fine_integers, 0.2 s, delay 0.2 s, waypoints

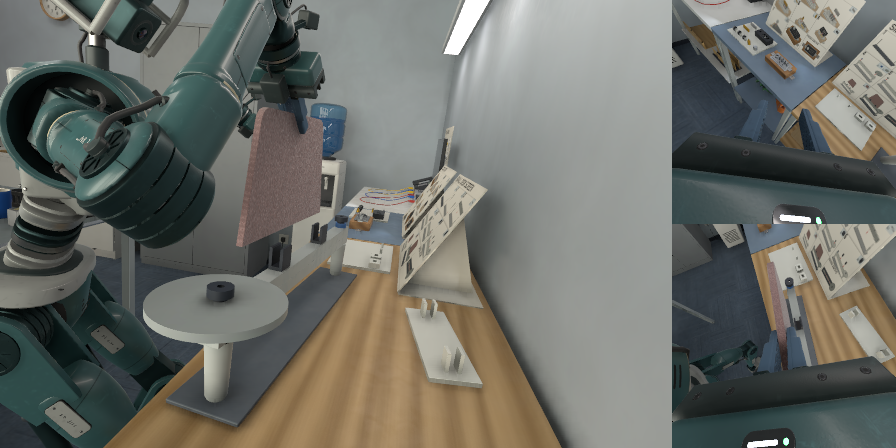R 364 -219 350, 42 56 -71, 81 -59 0, 10. L 443 424 291, 81 13 -57, 16 -99 1, 44. Base. Camera 210 -868 337, 34 91 -22, 94 -33 11
36371,-21851,34952,-23449,-11870,-9618,974,44330,42381,29133,-27147,-2224,-14214,4432,0,0,0

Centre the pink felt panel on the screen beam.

39018,-22991,34508,-23325,-11936,-9588,665,44356,42332,29051,-27147,-2224,-14215,4432,-6,-16,-5
